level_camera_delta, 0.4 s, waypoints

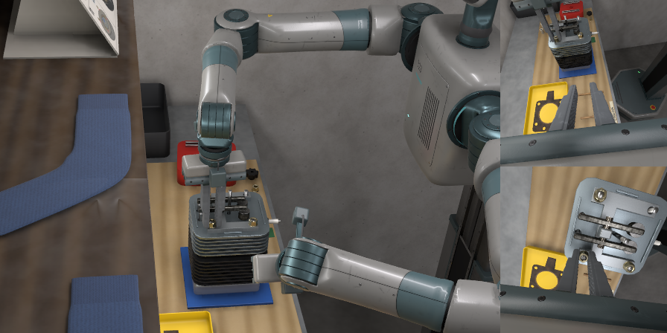R -10 1161 1419, 1 100 0, 97 0 25, 16. L 117 1068 1163, -11 71 70, 99 0 15, 24. Base. Camera 1394, 4 58 81, 100 -6 0

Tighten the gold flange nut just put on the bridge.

R501500500500442500514 L500500500 B500500500
